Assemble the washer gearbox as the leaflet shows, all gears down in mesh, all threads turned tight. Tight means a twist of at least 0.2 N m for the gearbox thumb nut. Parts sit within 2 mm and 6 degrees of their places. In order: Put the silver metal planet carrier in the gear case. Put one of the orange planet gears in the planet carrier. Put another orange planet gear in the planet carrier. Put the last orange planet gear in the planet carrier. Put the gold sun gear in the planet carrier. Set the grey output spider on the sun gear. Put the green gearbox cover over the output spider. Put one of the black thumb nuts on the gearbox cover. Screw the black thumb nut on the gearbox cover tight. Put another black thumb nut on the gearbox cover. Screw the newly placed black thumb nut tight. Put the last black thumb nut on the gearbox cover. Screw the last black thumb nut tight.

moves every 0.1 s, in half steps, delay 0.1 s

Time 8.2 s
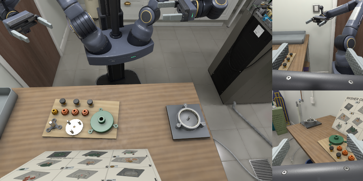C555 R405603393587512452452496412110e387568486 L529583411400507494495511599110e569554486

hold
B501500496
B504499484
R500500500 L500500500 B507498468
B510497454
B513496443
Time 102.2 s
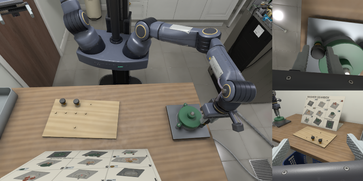C555 R372603417557512419419496442110e396567509 L584653319500600501402500480032e586606396

L501498502500390500500
L499498502499390498500
L501498502499390498500
L501498502500390500500e499500498
L499498502500398500468
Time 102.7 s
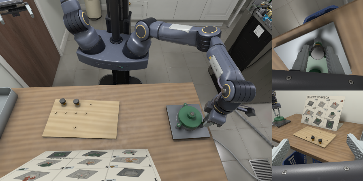C555 R372603417557512419419496442110e396567509 L584653319500600500468500405032e586605396

L499500502500436500500
L501498502500476500500
L501498502500494500500
L500498500500506500500
L498500501500546500500
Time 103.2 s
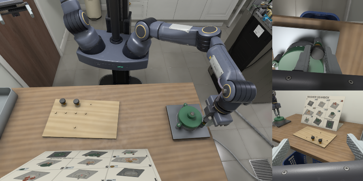C555 R372603417557512419419496442110e396567509 L584653319500600501507501400025e586604396

L499498502498588501500
L499498502500608500500
L499498502500610500500
L499498502501612502500
L499498502500612500500
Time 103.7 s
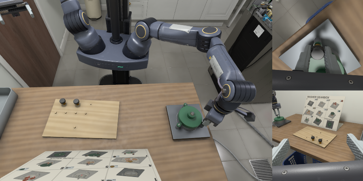C555 R372603417557512419419496442110e396567509 L584653319500600500429500429025e586605396

L499498502500610500500e503514497
L499498502501610502500
L501498504501608502500
L501498504500612500500
L501498504500610500500
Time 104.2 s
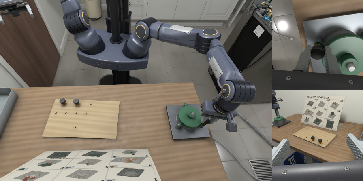C555 R372603417557512419419496442110e396567509 L584653319500600500403500525025e587608396

L501498504502612499500
L501498504502610499500
L501498504500612500500
L502498501500610500500e501510496
L502498501502610499500
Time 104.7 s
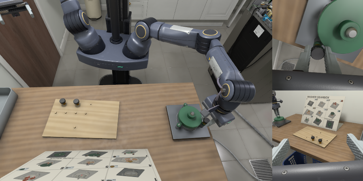C555 R372603417557512419419496442110e396567509 L583653319500600500474500597025e587608396

L502498501500610500500
L502498501500604500500
L502498501502566499500
hold
L502498501500504500500
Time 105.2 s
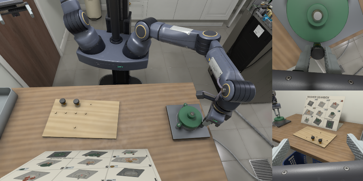C555 R372603418557512419419496442110e396567509 L583653319500600500552500586025e587610396

hold
hold
L502498501500496500510
L502498499500488500507
L502498499499452498500
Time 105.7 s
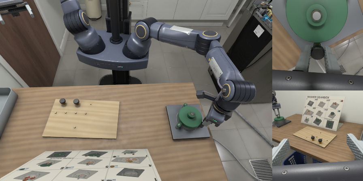C555 R372603417557512419419496442110e396567509 L583653319499600500551500586025e587610396

L502498501499410498500
L501498502500392500500e499502498
L500498500500390500500
L500498500500388500500
L499498502500390500500
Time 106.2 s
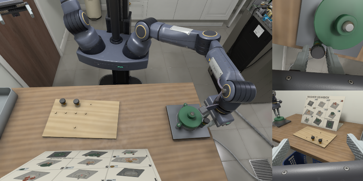C555 R372603417557512419419496442110e396568509 L584653319500600500468500595032e587609396

L499498502500390500500
L498498501500392500500
L500498500499392498500
L501498502499392498500e501498502
L499498502498390501500
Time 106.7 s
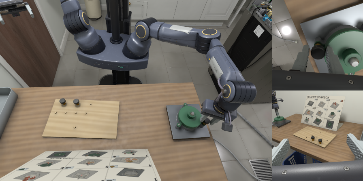C555 R372603417557512419419496442110e396568509 L584653319500600501402500521032e586607396

L499500502498392501500
L501498502500388500500
L501498502500390500500
L499498502500390500500e500498500
L501498502500390500500
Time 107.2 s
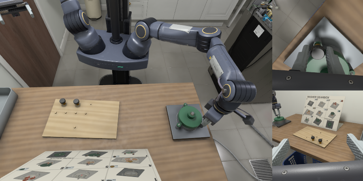C555 R372603417557512419419496442110e396567509 L584653319500600500432500427032e586605396

L501498502500390500500
L501498502499396498468
L498498501500434500500
L498498501500478500500
L501498502500494500500
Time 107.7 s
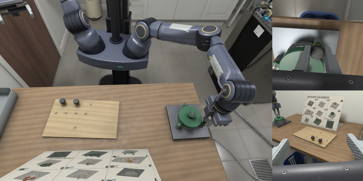C555 R372603417557512419419496442110e396567509 L584653319500600500506500400025e586604397

L501498502500506500500
L501498502500546500500
L501498502500588500500
L499498502500606500500e504514499
L499498502500610500500
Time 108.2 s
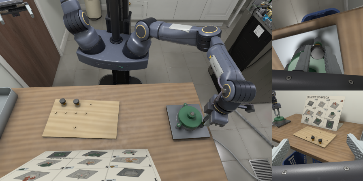C555 R372603417557512419419496442110e396567509 L584653319500600500464500407024e586604397

L499498502500610500500
L501498502500610500500
L501498502502612499500
L501498502500610500500
L501498502500612500500
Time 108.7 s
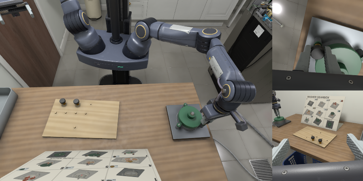C555 R372603417557512419419496442110e396567509 L584653319500600500401500483024e586607396

L501498502500612500500
L501498502500610500500e502510499
L501498502500610500500
L501498502500612500500
L501498502500612500500
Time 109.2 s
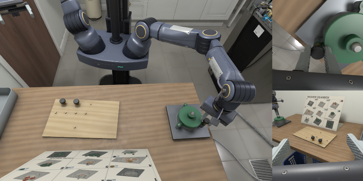C555 R372603417557512419419496442110e396568509 L584653319500600500437500578024e587608396

L502498501500610500500
L502498501500612500500
L502498501500610500500e501510496
L502498501500604500500
L502498501500566500500
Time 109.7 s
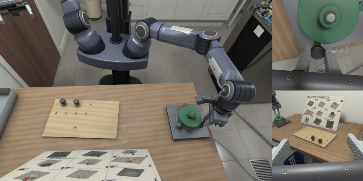C555 R372603418557512419419496442110e396567509 L583654319500600500535500594024e587610396

hold
hold
L502498501500500500500
hold
hold
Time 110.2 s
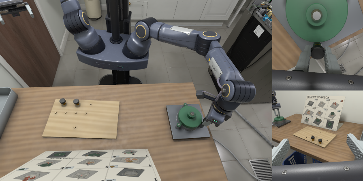C555 R372603417557512419419496442110e396567509 L583654319500600500552500585024e587610396

L502498501500498500510
L502498501500488500508
L502498501500450500500
L501498502500410500500
L498498501500392500500
L498498501500392500500
